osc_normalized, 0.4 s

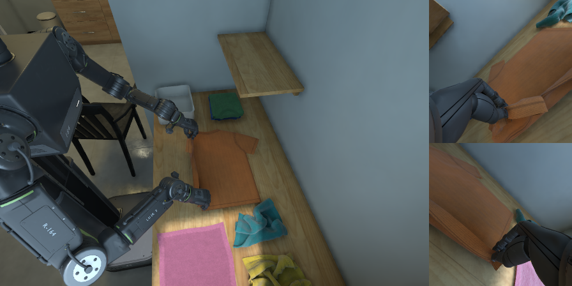R 474 -163 47, 0 0 -100, 100 0 0, 0, tips 13 31 105, 18 43 106, 3 42 106, -10 38 103, -23 40 92. L 467 140 98, -1 0 -100, -100 0 1, 0, tips 12 -32 105, 18 -42 105, 5 -42 106, -10 -38 103, -23 -40 92. Base. Camera 453 -510 864, 12 61 -78, 99 -17 2

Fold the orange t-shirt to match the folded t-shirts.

[0.093, 0.001, 0.003, 0.000, 0.000, 0.000, 1.00, 0.000, 0.000, 0.000, 0.000, 0.000, 0.000, 0.000, 0.000, 0.000, 0.000, 0.000, 0.000, 0.000, 0.000, 0.000, 0.310, -0.001, -0.053, 0.000, 0.000, 0.000, 1.00, 0.000, 0.000, 0.000, 0.000, 0.000, 0.000, 0.000, 0.000, 0.000, 0.000, 0.000, 0.000, 0.000, 0.000, 0.000, 0.000, 0.000, 0.000]
